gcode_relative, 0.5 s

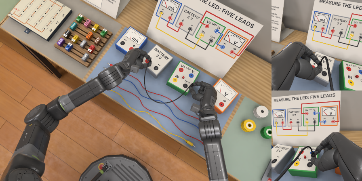R 647 67 916, 15 69 -71, 98 -3 18, 0, tips 16 36 124, 16 56 125, 6 45 62, -10 43 56, -22 42 51. L 604 277 924, 49 -49 -72, -75 -66 -6, 0, tips 15 -37 124, 16 -57 125, 7 -45 63, -10 -42 56, -22 -41 51. Base. Camera 287 53 1873, 19 18 -96, 66 -75 -1

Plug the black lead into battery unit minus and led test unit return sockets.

T1 G91 G1 X3.2 Y14.6 Z4.9 A1.1 B7.6 C1.7 S0.4
T2 G91 G1 X0.0 Y-1.3 Z-17.9 A-0.9 B1.1 C-0.3 S0.0
